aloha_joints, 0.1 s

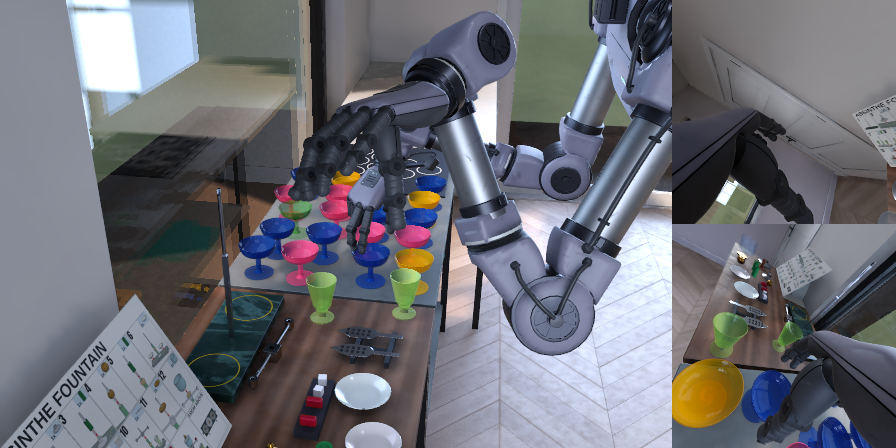R joints 7 1 103 32 -89 -55, 463 -187 106, 0 -1 -100, 50 86 0, 88, tips 15 -5 125, 25 99 125, 5 98 125, -11 40 66, -27 37 60. L joints 20 19 138 -39 -109 8, 387 465 476, 10 57 -81, -68 -56 -48, 96, tips 15 12 123, 26 -105 124, 5 -106 125, -16 -106 122, -40 -102 103. Torso joints 740. Base. Camera 271 1088 762, 19 -88 -44, -98 -20 -1
[0.341, 0.325, 2.410, -0.676, -1.895, 0.139, 1.00, 0.015, 0.012, 0.123, 0.026, -0.105, 0.124, 0.005, -0.106, 0.125, -0.016, -0.106, 0.122, -0.040, -0.102, 0.103, 0.118, 0.022, 1.795, 0.563, -1.551, -0.952, 0.92, 0.015, -0.005, 0.125, 0.025, 0.099, 0.125, 0.005, 0.098, 0.125, -0.011, 0.040, 0.066, -0.027, 0.037, 0.060, 0.740, 0.000, 0.000, 0.000]

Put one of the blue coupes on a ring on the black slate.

[0.341, 0.324, 2.410, -0.676, -1.895, 0.138, 1.00, 0.015, 0.012, 0.123, 0.026, -0.105, 0.124, 0.005, -0.106, 0.125, -0.016, -0.106, 0.122, -0.040, -0.102, 0.103, 0.124, 0.024, 1.773, 0.565, -1.537, -0.959, 0.92, 0.015, -0.005, 0.124, 0.025, 0.099, 0.125, 0.005, 0.097, 0.125, -0.011, 0.040, 0.066, -0.027, 0.037, 0.060, 0.740, 0.000, 0.000, 0.000]
